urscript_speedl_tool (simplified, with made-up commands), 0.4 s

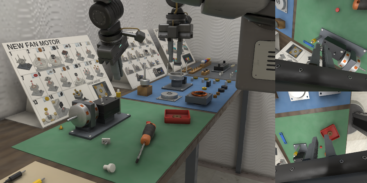R 130 149 974, 0 100 0, 92 0 -40, 18. L -62 179 860, 10 91 40, -37 41 -84, 8. Base. Camera 345, 0 26 96, 100 1 0

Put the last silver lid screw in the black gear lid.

right: speedl(in_tool([0.001, 0.000, -0.001, 0.00, 0.00, 0.00]), a=5)
right: rq_move(214)
left: speedl(in_tool([-0.013, 0.002, 0.045, -0.29, -0.11, -1.87]), a=5)
left: rq_move(255)
set_base([0.000, 0.000, 0.000])
